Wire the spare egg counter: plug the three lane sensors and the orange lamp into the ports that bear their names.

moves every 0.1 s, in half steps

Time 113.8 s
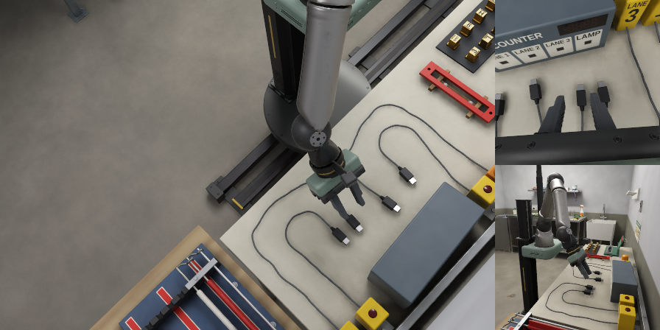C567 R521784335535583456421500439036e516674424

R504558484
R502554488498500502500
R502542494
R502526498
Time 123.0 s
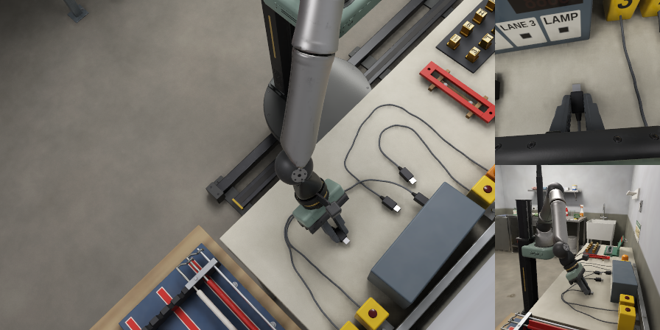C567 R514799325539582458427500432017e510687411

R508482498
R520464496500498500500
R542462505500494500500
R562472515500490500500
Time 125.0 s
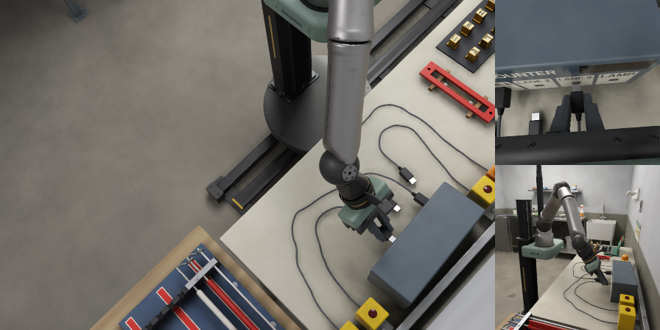C567 R538792323542582461433500426017e521684414

R508500492
R510500492
R510500492
R512500490
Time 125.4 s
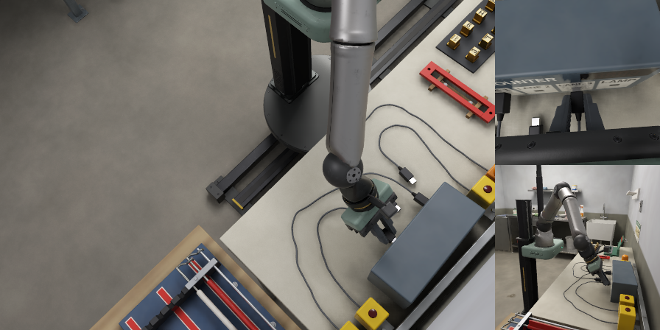C567 R539792322542582462433500426017e522685413

R512500490
R514500488498500498500
R516500486
R516500486
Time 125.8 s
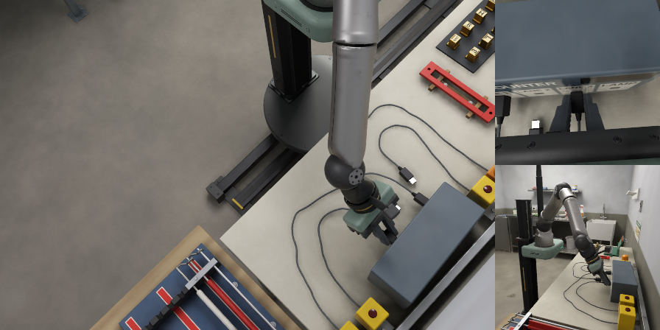C567 R540792321542582462433500426017e523686412

R516500486
R512500490
R508500494
R504500496
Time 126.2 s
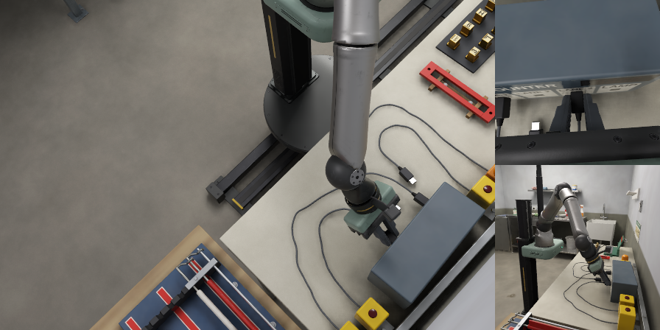C567 R540792321542582462433500426017e523686412

R502500500
R500500500
hold
hold
R500500500500500500519
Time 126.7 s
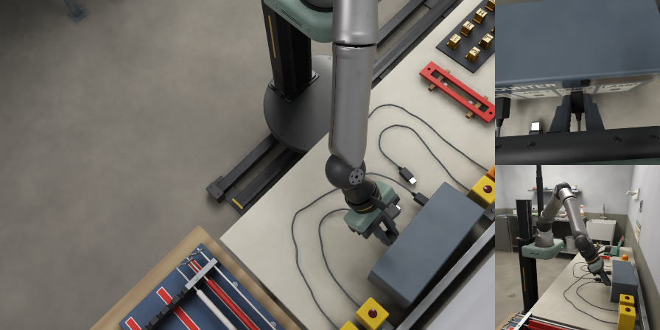C567 R540792321542582461432500426017e522686413

hold
hold
hold
R496488510
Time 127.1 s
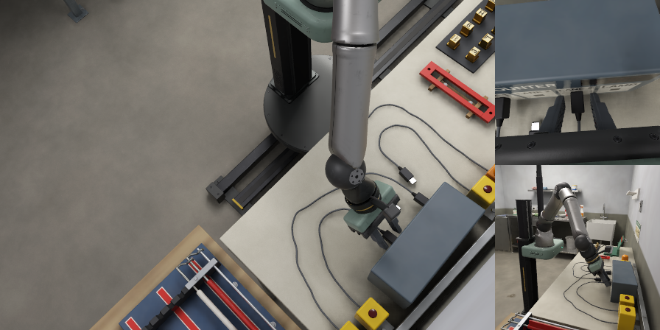C567 R540792321542582461432500426036e522686413

R488466526
R497460548
R519476572502500502500e513450550
R533498578e517458544
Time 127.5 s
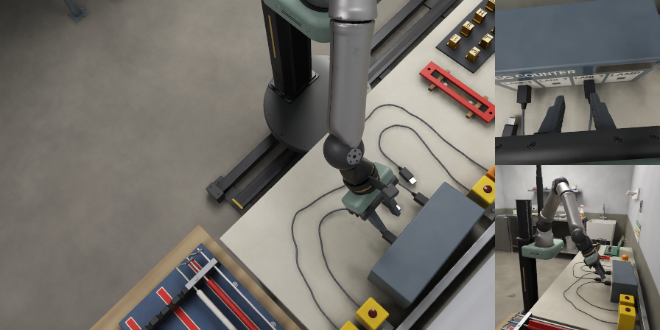C567 R541786331542582461432500427036e523677421

R527514566e504474530
R513516542502502502500e498488514
R504508518e500496506
hold
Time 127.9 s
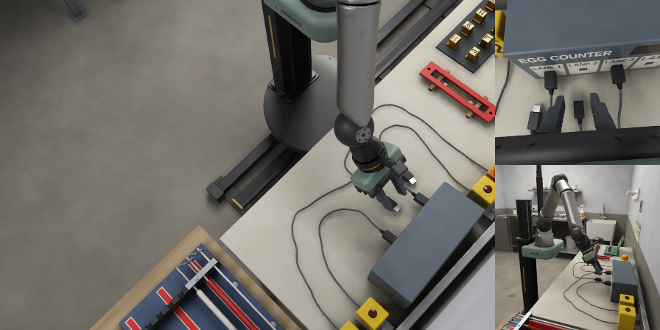C567 R545788341540583461431499427036e523673425

R500502500
hold
hold
R496514502500498498500
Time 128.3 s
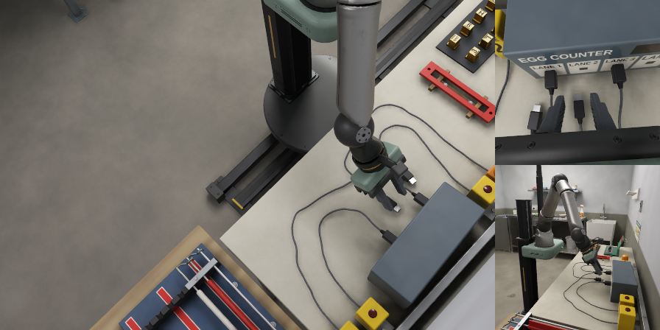C567 R545788341540583462432500427036e523673425

R494528504
R492538506
R494538506
R496532504
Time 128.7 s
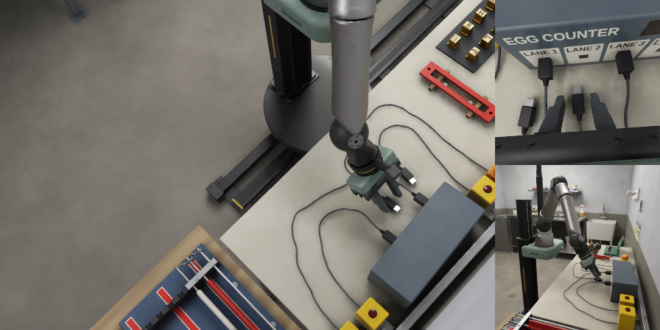C567 R543796342541583462432500426036e520676421

R496522502
R500512502
R500506500
hold
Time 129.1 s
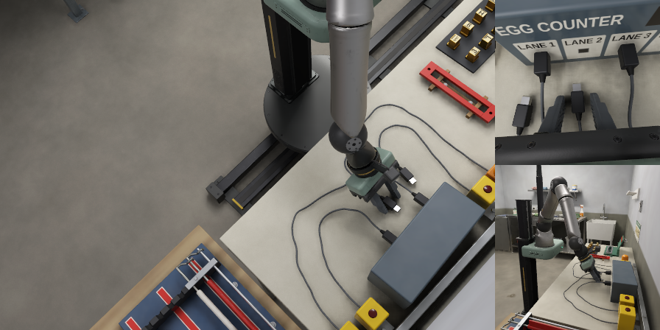C567 R543799342541583462432500427036e519678419

hold
R500500498500498500464
hold
R500500500
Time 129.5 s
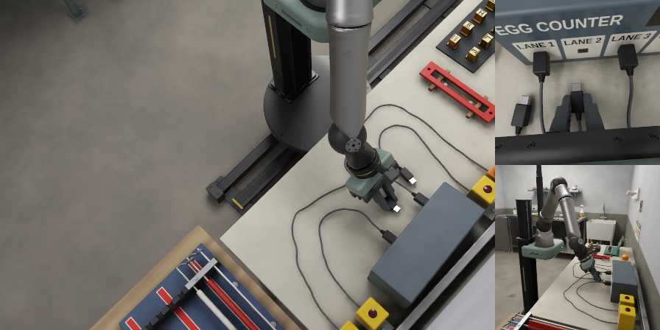C567 R543799342542583462433500426017e519678419

hold
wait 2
R500480500
R498458498
R490444486
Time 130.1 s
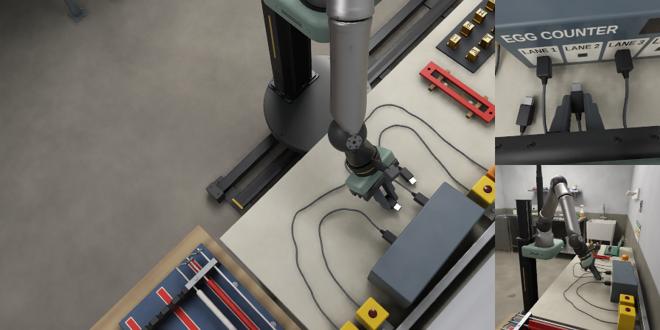C567 R543794342542583462433500426017e520676422

R478444468
R463462452500502500500
R453484439
R447498431
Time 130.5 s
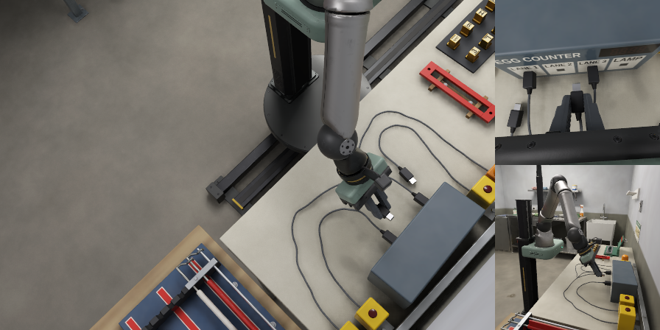C567 R535786332541583462432500426017e520677421

R447502431
R457512437
R469522442e495548460
R485526460
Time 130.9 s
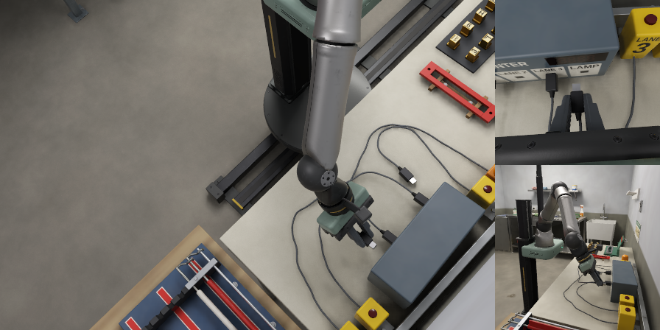C567 R526788318541583462432500427017e517687412

R502524480
R504514492
hold
R500500500
hold
